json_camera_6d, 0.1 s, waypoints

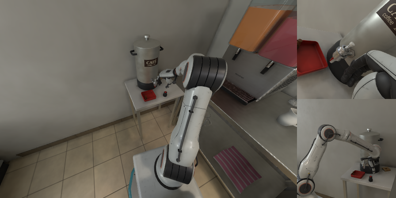R 141 -133 931, 2 51 86, -80 -51 32, 50, tips 22 31 176, 34 102 178, 9 102 178, -14 57 94, -30 56 85. Base. Camera 692, 0 -67 -74
{"arm": {"position": [0.141, -0.133, 0.931], "rotation": [-0.602, 0.690, -0.402, -0.799, -0.509, 0.322], "gripper": 0.050, "thumb": [0.022, 0.031, 0.176], "index": [0.034, 0.102, 0.178], "middle": [0.009, 0.102, 0.178], "ring": [-0.014, 0.057, 0.094], "little": [-0.030, 0.056, 0.085]}, "base": [0.000, 0.000, 0.000]}

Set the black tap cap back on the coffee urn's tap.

{"arm": {"position": [0.143, -0.127, 0.926], "rotation": [-0.605, 0.686, -0.404, -0.796, -0.512, 0.323], "gripper": 0.050, "thumb": [0.021, 0.031, 0.176], "index": [0.034, 0.102, 0.178], "middle": [0.009, 0.102, 0.178], "ring": [-0.014, 0.057, 0.093], "little": [-0.030, 0.055, 0.085]}, "base": [-0.001, 0.001, -0.001]}
